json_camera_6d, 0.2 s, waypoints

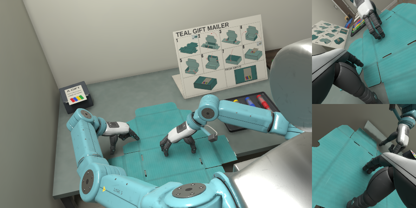R 87 174 990, 10 74 67, -99 8 7, 84, tips 15 -3 124, 21 96 125, 4 96 125. L -117 154 1027, 16 70 70, -85 46 -26, 67, tips 15 10 124, 15 -100 125, 6 -44 74. Base. Camera 1666, -7 -74 -67
{"right": {"position": [0.087, 0.174, 0.990], "rotation": [0.001, 0.671, -0.742, -0.994, 0.078, 0.070], "gripper": 0.084, "thumb": [0.015, -0.003, 0.124], "index": [0.021, 0.096, 0.125], "middle": [0.004, 0.096, 0.125]}, "left": {"position": [-0.117, 0.154, 1.027], "rotation": [0.502, 0.552, -0.666, -0.850, 0.458, -0.262], "gripper": 0.067, "thumb": [0.015, 0.010, 0.124], "index": [0.015, -0.100, 0.125], "middle": [0.006, -0.044, 0.074]}, "base": [0.000, 0.000, 0.000]}

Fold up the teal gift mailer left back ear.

{"right": {"position": [0.087, 0.174, 0.990], "rotation": [0.001, 0.671, -0.742, -0.994, 0.078, 0.070], "gripper": 0.084, "thumb": [0.015, -0.003, 0.124], "index": [0.021, 0.096, 0.125], "middle": [0.004, 0.096, 0.125]}, "left": {"position": [-0.117, 0.156, 1.029], "rotation": [0.502, 0.552, -0.666, -0.850, 0.457, -0.262], "gripper": 0.049, "thumb": [0.015, -0.003, 0.125], "index": [0.015, -0.088, 0.122], "middle": [0.006, -0.044, 0.074]}, "base": [0.000, 0.000, 0.000]}
